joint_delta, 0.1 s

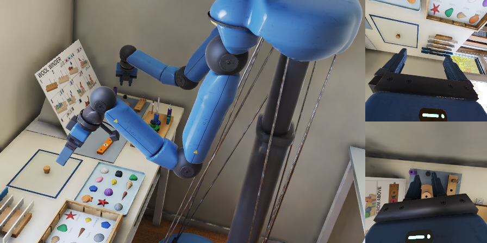R joints 25 22 72 -24 -75 -129, 551 -535 101, 13 -49 -86, -96 -27 1, 29. L joints 13 2 129 6 -106 -10, 482 285 248, 43 0 -90, 0 100 0, 94. Torso joints 706. Base. Camera 31 1371 1071, 10 -86 -50, -97 -20 15

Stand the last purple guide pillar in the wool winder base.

R499570356493596501500 B500500500
